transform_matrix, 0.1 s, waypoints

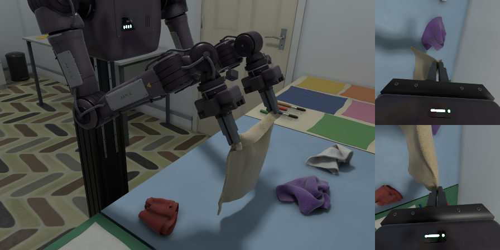R 555 -99 1066, 50 0 -86, 86 -1 50, 4. L 556 139 1064, 50 0 -87, 87 -1 50, 5. Base. Camera 853 -688 1425, -53 72 -45, 80 60 2
right matrix: 0.006 0.865 0.502 0.555 1.000 -0.006 -0.001 -0.099 0.002 0.502 -0.865 1.066; gripper: 0.004
left matrix: 0.010 0.866 0.499 0.556 1.000 -0.009 -0.004 0.139 0.001 0.499 -0.866 1.064; gripper: 0.005
base: 0.000 0.000 0.000

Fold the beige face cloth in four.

right matrix: 0.017 0.864 0.503 0.554 1.000 -0.017 -0.005 -0.100 0.004 0.503 -0.864 1.066; gripper: 0.000
left matrix: 0.016 0.869 0.494 0.556 1.000 -0.016 -0.004 0.139 0.005 0.494 -0.869 1.064; gripper: 0.007
